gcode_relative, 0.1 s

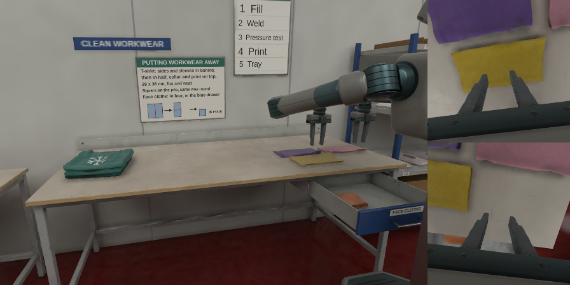R 527 -105 916, 4 1 -100, 1 -100 -1, 46. L 574 131 907, -1 1 -100, 0 -100 -1, 49. Base. Camera -725 997 1285, 95 -19 -24, -20 -98 -2

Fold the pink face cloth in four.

T1 G91 G1 X18.6 Y-4.9 Z-0.6 A0.0 B0.2 C0.1 S45.7
